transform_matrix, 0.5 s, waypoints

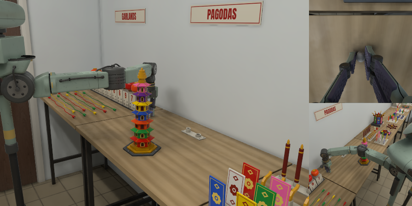R 728 452 23, 0 0 -100, 87 50 0, 18. Base. Camera 655 -1071 507, 7 96 -27, 100 -7 1
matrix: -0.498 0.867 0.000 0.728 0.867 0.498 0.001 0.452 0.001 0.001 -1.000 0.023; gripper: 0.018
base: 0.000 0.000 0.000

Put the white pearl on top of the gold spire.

matrix: -0.498 0.867 0.001 0.728 0.867 0.498 0.001 0.452 0.000 0.001 -1.000 0.024; gripper: 0.000
